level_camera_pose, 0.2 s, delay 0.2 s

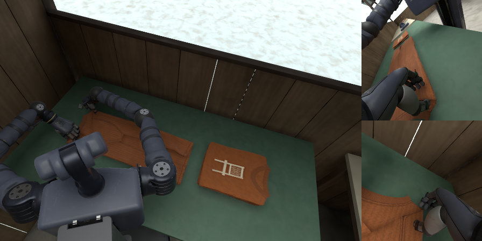R -462 1040 827, 3 100 -3, -81 4 59, 35, tips 15 22 124, 21 72 125, 4 72 125, -13 73 122, -27 74 109. L -531 1040 625, 7 100 -2, -95 7 30, 35, tips 15 -22 124, 21 -72 125, 4 -72 125, -12 -73 122, -28 -75 109. Base. Camera 1078, 6 80 60, 100 -7 0
R384760457503600497419504559035t500500500i500500500m500500500r500500500l500500500 L367760406507600498405507530035t500500500i500500500m500500500r500500500l500500500 B500500500

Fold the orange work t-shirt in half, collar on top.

R384761457503600497419504558036 L367761406507600498405507530035i500501500m500501500
